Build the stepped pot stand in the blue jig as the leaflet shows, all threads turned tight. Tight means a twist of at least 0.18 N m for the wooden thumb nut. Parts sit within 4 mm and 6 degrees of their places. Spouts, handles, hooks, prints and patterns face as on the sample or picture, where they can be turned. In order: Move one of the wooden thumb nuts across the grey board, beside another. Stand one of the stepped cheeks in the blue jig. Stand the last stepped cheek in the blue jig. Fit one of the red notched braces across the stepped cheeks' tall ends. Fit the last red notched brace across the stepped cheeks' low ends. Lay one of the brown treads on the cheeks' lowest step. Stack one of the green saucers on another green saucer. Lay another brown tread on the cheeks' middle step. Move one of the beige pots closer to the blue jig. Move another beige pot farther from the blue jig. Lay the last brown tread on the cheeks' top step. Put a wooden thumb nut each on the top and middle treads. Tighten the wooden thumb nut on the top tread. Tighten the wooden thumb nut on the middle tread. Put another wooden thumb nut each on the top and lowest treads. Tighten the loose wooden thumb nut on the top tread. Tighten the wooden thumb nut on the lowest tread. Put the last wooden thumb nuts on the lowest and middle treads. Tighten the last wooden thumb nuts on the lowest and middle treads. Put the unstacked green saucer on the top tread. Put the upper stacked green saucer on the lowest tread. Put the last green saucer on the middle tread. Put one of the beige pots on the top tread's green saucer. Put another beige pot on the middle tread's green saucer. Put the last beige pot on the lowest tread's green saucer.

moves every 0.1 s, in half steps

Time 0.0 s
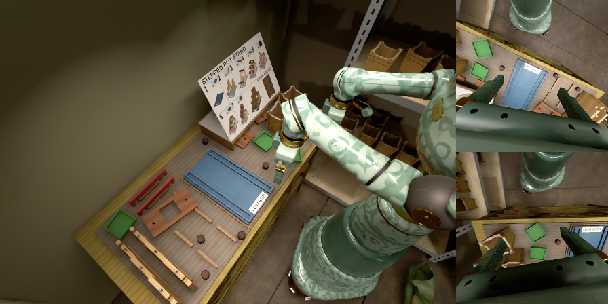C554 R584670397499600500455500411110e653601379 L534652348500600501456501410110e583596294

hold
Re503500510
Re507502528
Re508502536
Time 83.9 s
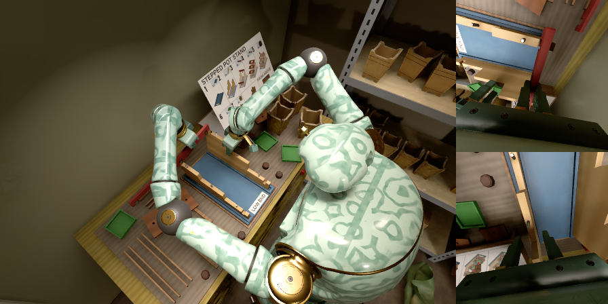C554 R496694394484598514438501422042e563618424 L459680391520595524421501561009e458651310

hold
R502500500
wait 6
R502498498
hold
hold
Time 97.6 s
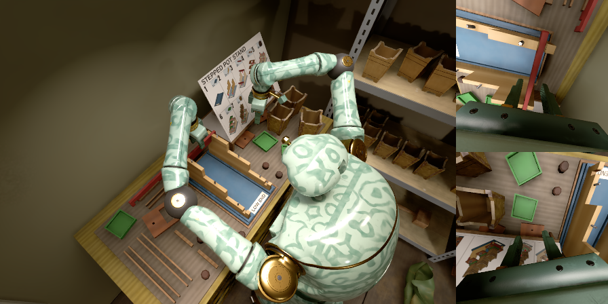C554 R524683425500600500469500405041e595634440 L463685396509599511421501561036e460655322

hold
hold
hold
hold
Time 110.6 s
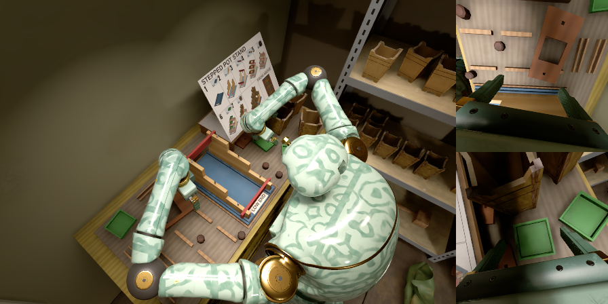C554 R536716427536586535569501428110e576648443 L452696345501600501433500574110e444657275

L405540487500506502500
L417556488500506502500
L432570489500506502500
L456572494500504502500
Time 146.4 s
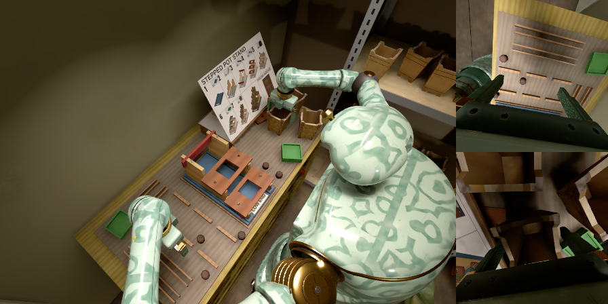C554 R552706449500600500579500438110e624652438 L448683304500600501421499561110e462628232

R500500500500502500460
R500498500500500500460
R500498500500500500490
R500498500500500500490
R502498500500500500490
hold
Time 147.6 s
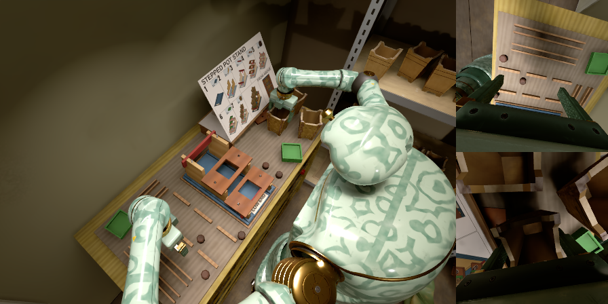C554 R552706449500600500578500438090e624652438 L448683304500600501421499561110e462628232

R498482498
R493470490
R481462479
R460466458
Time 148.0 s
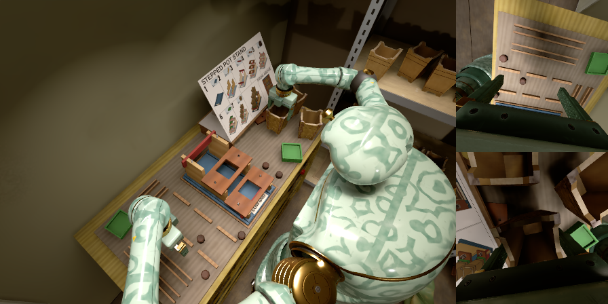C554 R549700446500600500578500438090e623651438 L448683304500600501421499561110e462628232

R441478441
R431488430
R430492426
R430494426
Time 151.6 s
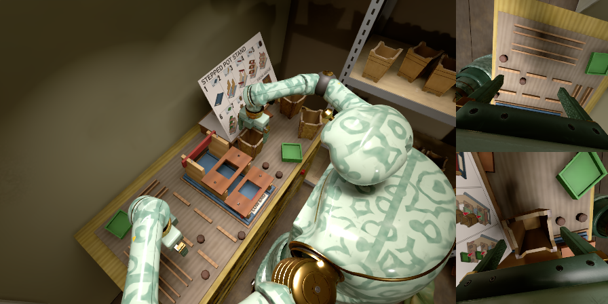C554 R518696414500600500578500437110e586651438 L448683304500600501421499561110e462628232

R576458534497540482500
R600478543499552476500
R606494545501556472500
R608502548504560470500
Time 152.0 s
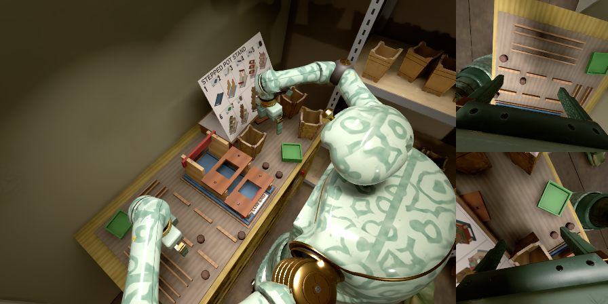C554 R539691423517599497547489412110e599641441 L448683304500600501421499561110e462628232

R610504548506560468500
R610502546510558466500
R610502548512558467500
R608502548516556467500
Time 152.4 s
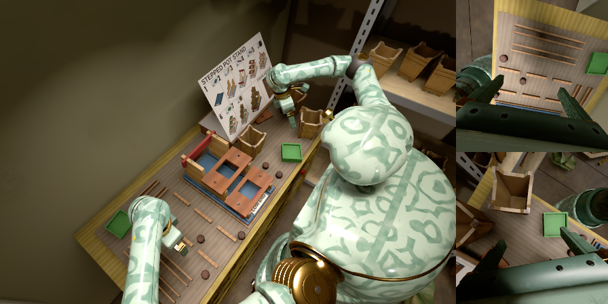C554 R562691433536593492504490401110e613636441 L448683304500600501421499561110e462628232

R604502545518552467500
R588500539513540475500
R569500530509526482500e538490492
R543502518506514490500e520488495
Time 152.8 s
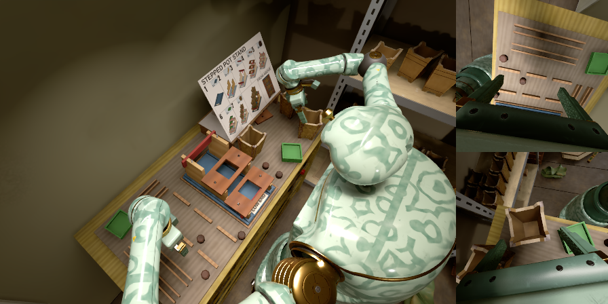C554 R578691440548587489477500403110e623633439 L448683304500600501421499561110e462628232

R522500509e510490497
R508500504
hold
hold
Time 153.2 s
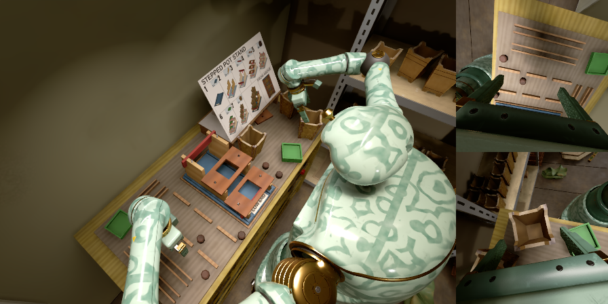C554 R580692441548587489476501403110e624632439 L448683304500600501421499561110e462628232

hold
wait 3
R504504498
R508512498
R516528497
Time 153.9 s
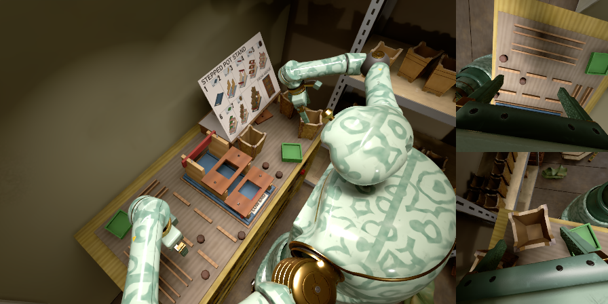C554 R581693441548587489476501403110e625632439 L448683304500600501421499561110e462628232

R524542495
R526544493
R522536493
R514524495
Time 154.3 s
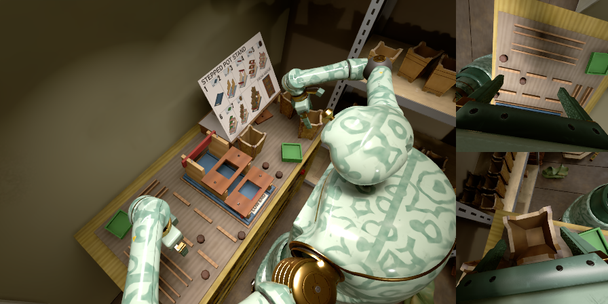C554 R585701440548587489476501403110e629636438 L448683304500600501421499561110e462628232

R508514498
R504506500
hold
hold
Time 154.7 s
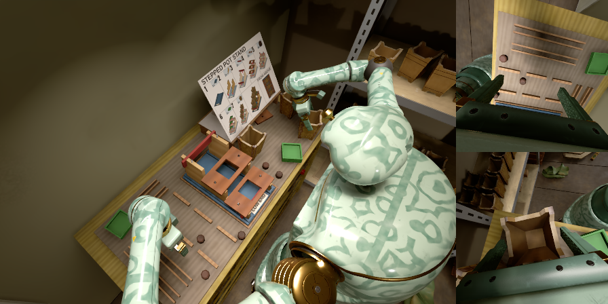C554 R586703440548587489476501403110e630637438 L448683304500600501421499561110e462628232

R500500498500500500460
R500500498500500500460
R502498500500500500460
R502498500500500500490
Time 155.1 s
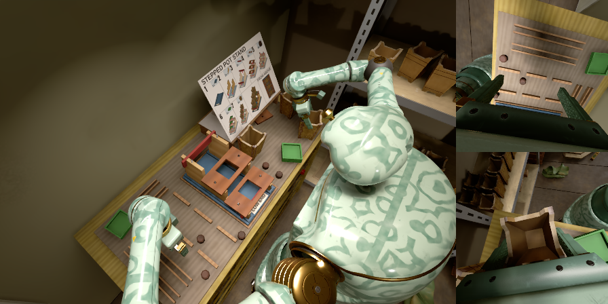C554 R586704440548587489476501403090e630637438 L448683304500600501421499561110e462628232

R500498498500500500490
R500498498500500500490
hold
hold
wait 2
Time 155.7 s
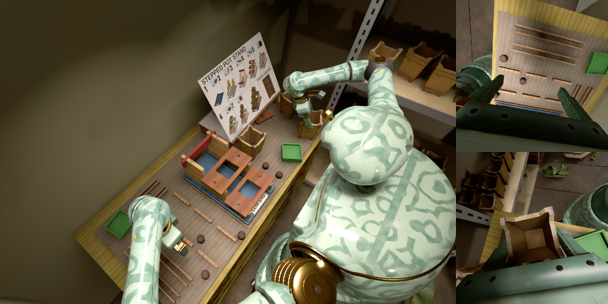C554 R587703440548587489476501403090e630637438 L448683304500600501421499561110e462628232

R500492500
R500484500
R504474504500504500500
R509466510500512500500
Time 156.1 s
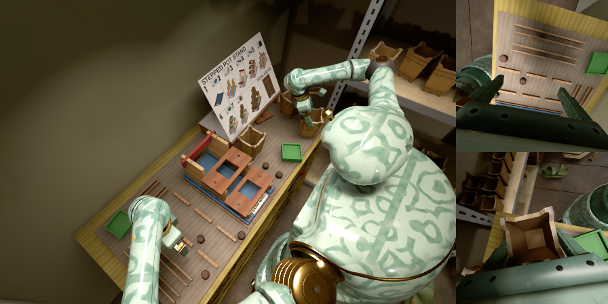C554 R587700441548587488474501403090e631636437 L448683304500600501421499561110e462628232

R525466525500524500500
R538474542500534502500
R547486552500540500500
R547496554500540498500
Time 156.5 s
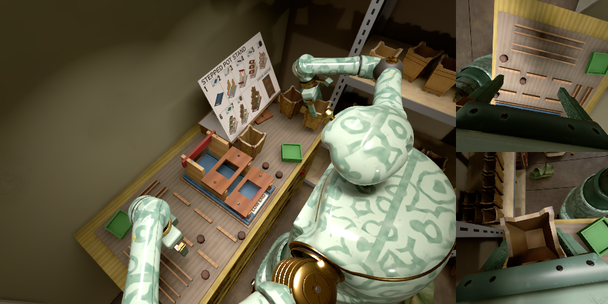C554 R595695450543587476451500413090e637636435 L449683304500600501421499561110e462628232

R538512544500534498500
R525524529500522498500
R513522515500510498500
R504512504
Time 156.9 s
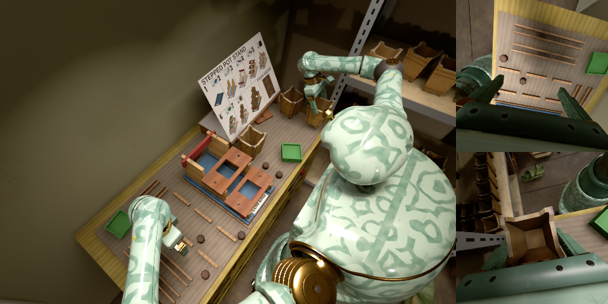C554 R599699455540587469439500421090e638637434 L448683304500600501421499561110e462628232

hold
R500500498
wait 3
R500500498500502500500
R500504500
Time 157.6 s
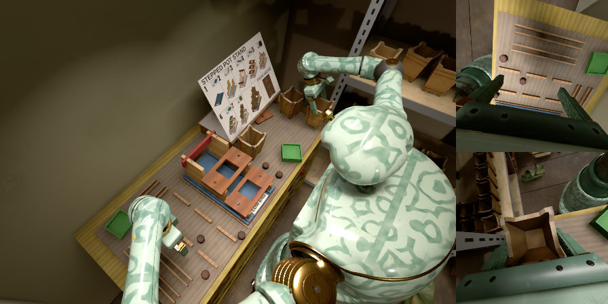C554 R599700455540587470439500421090e638637434 L448683304500600501421499561110e462628232

R500512500
R498516502
R498514500
R500506500502500500500
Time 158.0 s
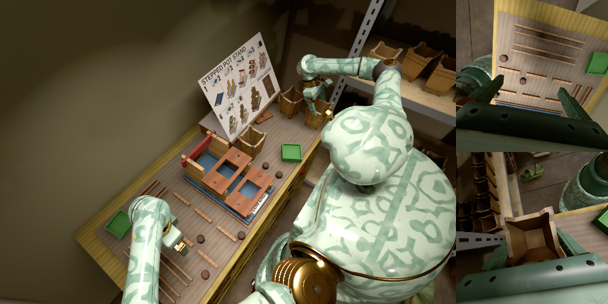C554 R599703455540587469438500421090e637638435 L448683304500600501421499561110e462628232

R500502498
hold
hold
hold
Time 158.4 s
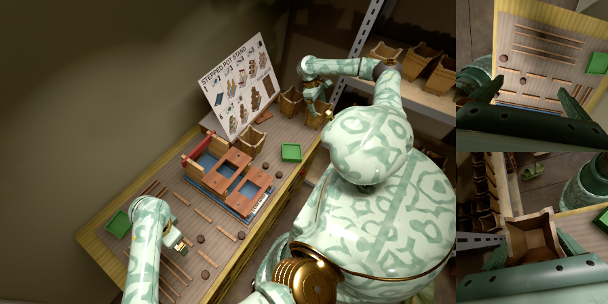C554 R599703455539587470438501421090e637638435 L448683304500600501421499561110e462628232

R502500500500500500520
hold
hold
R500498500
hold
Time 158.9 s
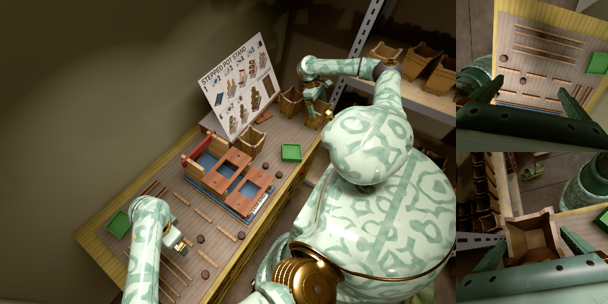C554 R599704455539587470438501421110e637638435 L448683304500600501421499561110e462628232

hold
hold
R500486500
R500470500
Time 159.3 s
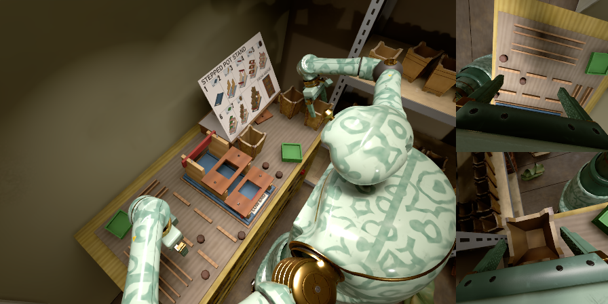C554 R599702455539587470438501421110e638638435 L448683304500600501421499561110e462628232

R500450498
R496434494502500504500
R479428479509500514500
R460436460517498527500
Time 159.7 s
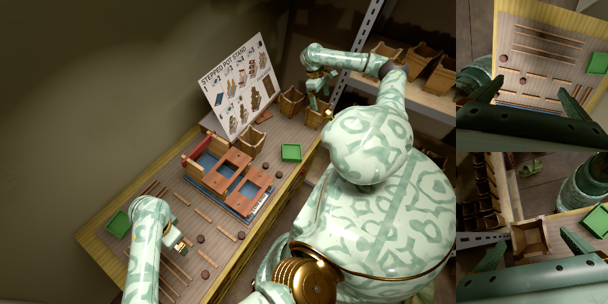C554 R596688453533591475438500421110e641636433 L448683304500600501421499561110e462628232

R443470441522498533500
R429506430524498537500
R425530430524498541500
R425542432526496543500
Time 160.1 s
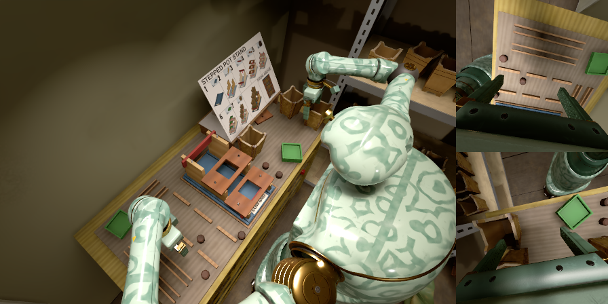C554 R584689440511599490440499420110e648638429 L448683304500600501421499561110e462628232

R421550440526496543500
R416554454526498541500
R411558477528498541500
R408560503528496543500
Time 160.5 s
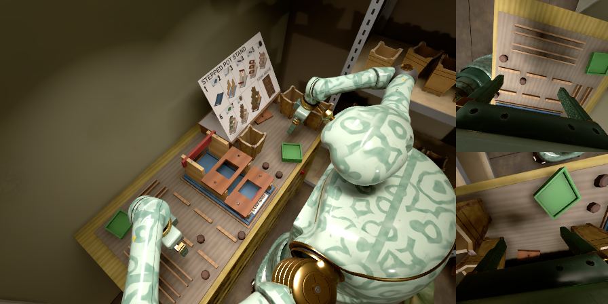C554 R564702431478597513442498418110e648639429 L448683304500600501421499561110e462628232

R412556532528496543500
R417550554528496541500
R424544570530496542500e469504518
R430542581530496542500e467508516
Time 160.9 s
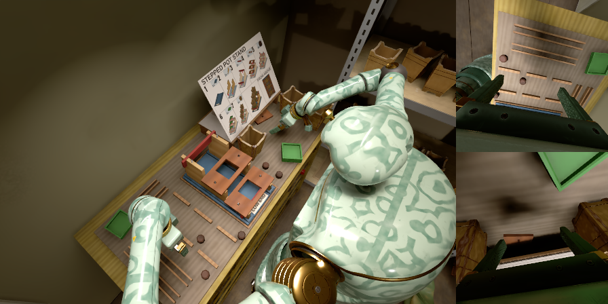C554 R547712444451582530445498417110e642640433 L448683304500600501421499561110e462628232

R436536581530496542500e463516516
R440538575528496537500e461528516
R449532561519496527500e457524516
R464528546511498515500e461522512
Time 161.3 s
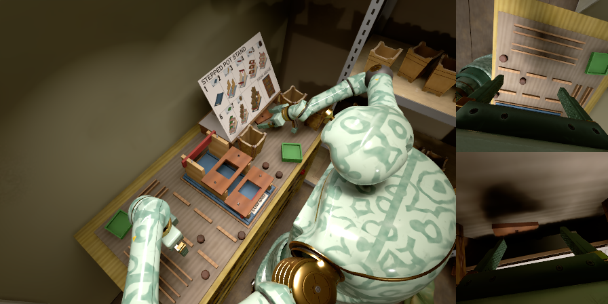C554 R536718457435564540447499415110e633644436 L448683304500600501421499561110e462628232

R479516529
R489510513
hold
hold
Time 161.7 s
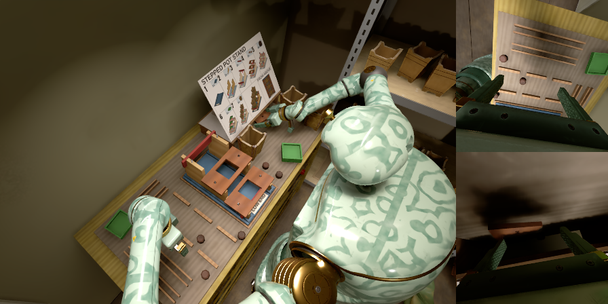C554 R532721461433562542447500415110e629646437 L448683304500600501421499561110e462628232

R500500500
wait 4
R504494494
R511488485502498500500
R522474469508494496500
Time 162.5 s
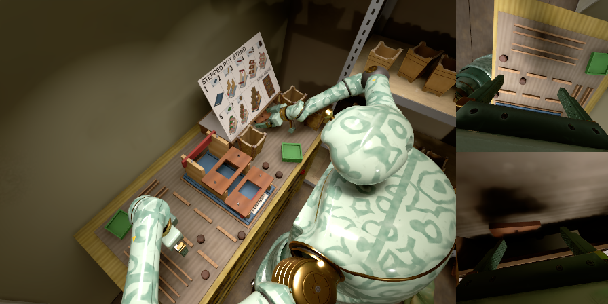C554 R534719459433561542448501415110e631646437 L448683304500600501421499561110e462628232

R530462455519486489500
R530464459539472476500
R524474469558460463500
R519478475566454455500
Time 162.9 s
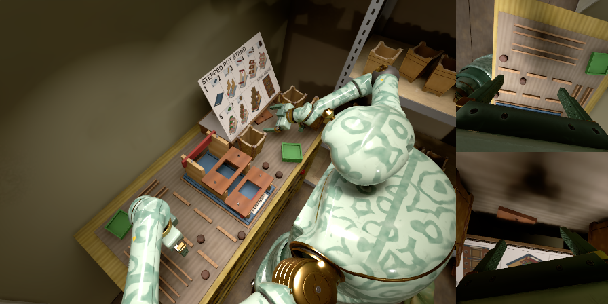C554 R540713451436560547472538412110e637644434 L448683304500600501421499561110e462628232

R519478475567454451500
R519478475565454451500
R519476475565454449500
R521478477563454447500
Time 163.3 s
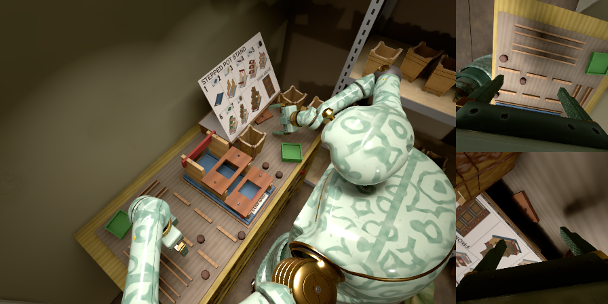C554 R543708447440559554513574434110e639643434 L448683304500600501421499561110e462628232

R519480479563454445500
R515486487561454443500
R510496499559456443500
R503508514559458441500
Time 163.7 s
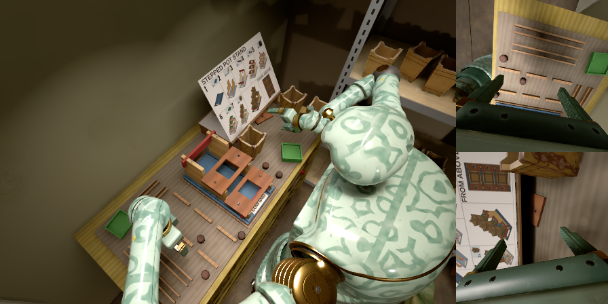C554 R547706444445557561560578483110e638643434 L448683304500600501421499561110e462628232

R495520524559458441500
R491524528555458439500
R493526528555458437500e465516510
R493524528553462437500e470520508
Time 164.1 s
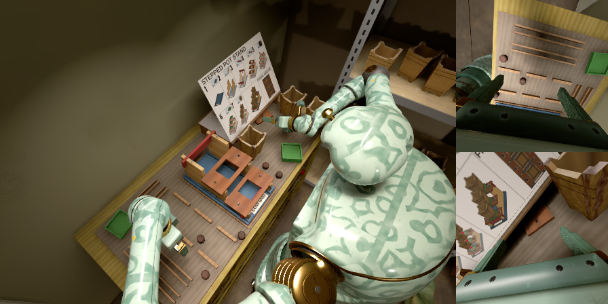C554 R545711450450553569587534537110e631645437 L448683304500600501421499561110e462628232

R492528530549464440500e466516508
R488532533534474458500
R486534533517488479500
R491524524506496492500
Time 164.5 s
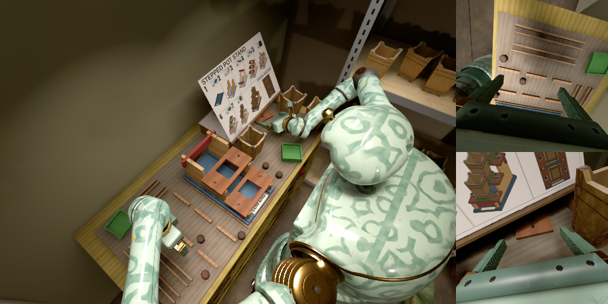C554 R542718457453550573584501554110e624648439 L448683304500600501421499561110e462628232

R497512512
R500504504
hold
R500500500
hold
